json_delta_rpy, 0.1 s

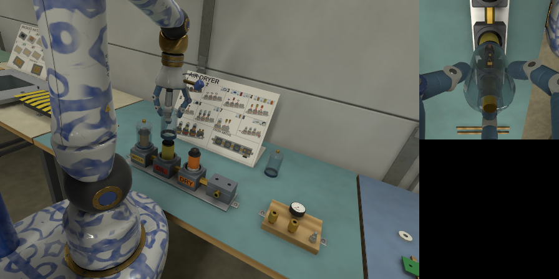R 377 83 220, 0 0 -100, -87 50 0, 44, tips 0 -30 146, 27 15 146, -25 15 146. Base. Camera -152 -301 510, 80 36 -48, 47 -87 13

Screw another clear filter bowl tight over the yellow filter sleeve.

{"arm": {"position": {"x": -0.7, "y": 0.6, "z": -1.5}, "rotation": {"roll": -0.3, "pitch": 0.4, "yaw": 0.1}, "grip": 0.21}}
